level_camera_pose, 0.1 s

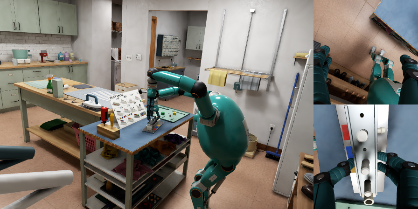R 18 702 1791, 0 100 -1, -93 0 36, 36, tips 0 -27 145, 12 26 146, -12 27 146. L -9 441 1303, 0 100 1, 3 -1 100, 126, tips 0 75 145, 12 -74 147, -12 -74 147. Base. Camera 1597, 2 29 96, 100 -7 0
R504675698500600499407500536036t500500500i500500500m500500500 L498610576500600501503499600126t500500500i500500500m500500500 B500500500

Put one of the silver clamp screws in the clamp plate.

R505676698500600499407500536021t500520493i500484495m500484495
